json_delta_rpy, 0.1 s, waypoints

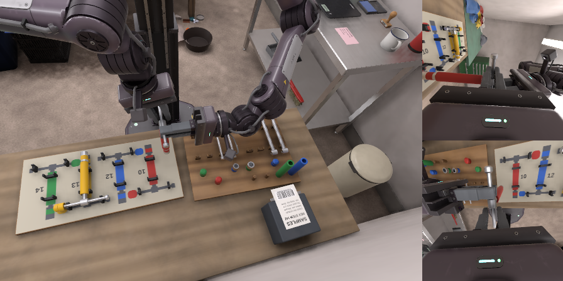R 413 -40 1026, 0 23 -97, -1 -97 -23, 19. L 459 -38 1025, 0 -100 0, 0 0 100, 7. Base. Camera 754 -50 1522, -44 21 -87, 23 97 11

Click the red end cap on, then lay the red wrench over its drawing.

{"right": {"position": {"x": 0.3, "y": -0.6, "z": 0.5}, "rotation": {"roll": 0.9, "pitch": 0.0, "yaw": 0.1}, "grip": 0.00}, "left": {"position": {"x": -0.1, "y": -0.3, "z": 0.5}, "rotation": {"roll": 0.1, "pitch": 0.0, "yaw": 0.0}, "grip": 0.00}, "base": {"forward": -0.4, "left": 0.2, "turn_left": 0.0}}
